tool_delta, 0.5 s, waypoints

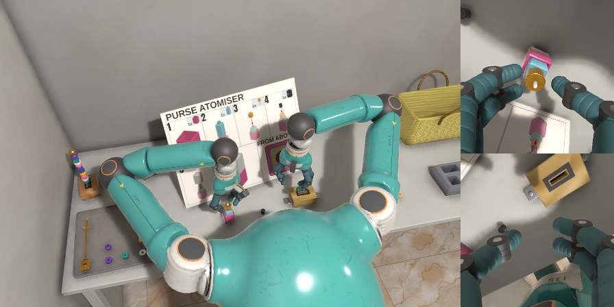R 163 904 709, 0 100 0, 95 0 -32, 31, tips 0 -25 145, 12 23 147, -12 24 147. L -34 951 668, 0 100 -1, -73 -1 -68, 29, tips 0 23 145, 12 -23 146, -12 -22 146. Base. Camera 1034, -2 73 68, 100 3 0

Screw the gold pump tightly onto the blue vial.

R500501499t500500500i500499500m500499500 L501499500500500378500t500500500i500500500m500499500 B500500500
